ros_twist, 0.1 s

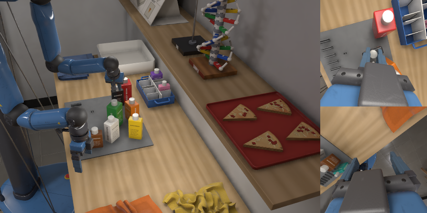R 438 -299 195, 0 0 -100, 0 -100 0, 94. L 400 288 170, -4 45 -89, 100 7 -1, 21. Base. Camera 869 -1129 1133, -12 80 -59, 98 18 4

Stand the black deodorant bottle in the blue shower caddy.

right_twist: {linear: {x: 0.000, y: 0.000, z: 0.000}, angular: {x: 0.00, y: 0.00, z: 0.00}}
right_gripper: {position: 0.094}
left_twist: {linear: {x: 0.171, y: 0.152, z: 0.094}, angular: {x: 0.00, y: 0.00, z: 0.00}}
left_gripper: {position: 0.000}
cmd_vel: {linear: {x: 0.000, y: 0.000}, angular: {z: 0.00}}
